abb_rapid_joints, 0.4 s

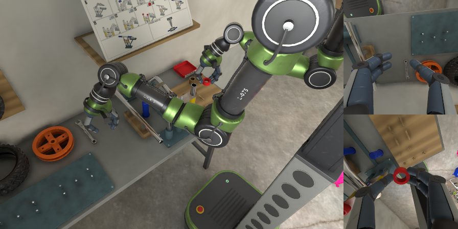R joints -23 -11 118 24 -74 143, 398 -38 230, 1 0 -100, -49 -87 -1, 28, tips 0 -23 145, 12 22 147, -12 23 147. L joints 21 5 101 -32 -81 -128, 482 439 229, 0 0 -100, 26 97 0, 38, tips 0 28 145, 12 -27 147, -12 -27 147. Torso joints 830. Base. Camera -62 656 960, 44 -46 -77, -69 -72 4
T_ROB_R: MoveAbsJ [-23.4,-11.0,118.1,23.7,-74.1,142.8], vmax, fine, tool0;
T_ROB_R: g_MoveTo 28.4;
T_ROB_R: Set_thumb [0.0,-23.4,145.2];
T_ROB_R: Set_index [11.5,21.5,146.8];
T_ROB_R: Set_middle [-11.5,22.6,146.6];
T_ROB_L: MoveAbsJ [21.2,5.2,101.0,-31.8,-81.3,-128.4], vmax, fine, tool0;
T_ROB_L: g_MoveTo 38.3;
T_ROB_L: Set_thumb [0.0,28.3,145.3];
T_ROB_L: Set_index [11.5,-27.1,146.8];
T_ROB_L: Set_middle [-11.5,-27.1,146.8];
Set_torso [829.8];
Set_base [0.0,0.0,0.0];

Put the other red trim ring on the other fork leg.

T_ROB_R: MoveAbsJ [-35.7,-1.3,120.7,18.1,-83.4,155.0], vmax, fine, tool0;
T_ROB_R: g_MoveTo 14.0;
T_ROB_R: Set_thumb [0.0,-14.9,142.9];
T_ROB_R: Set_index [11.5,14.4,145.2];
T_ROB_R: Set_middle [-11.5,15.8,144.7];
T_ROB_L: g_MoveTo 38.5;
T_ROB_L: Set_thumb [0.0,28.6,145.3];
T_ROB_L: Set_index [11.5,-27.2,146.9];
T_ROB_L: Set_middle [-11.5,-27.2,146.9];
Set_base [0.0,0.1,0.0];
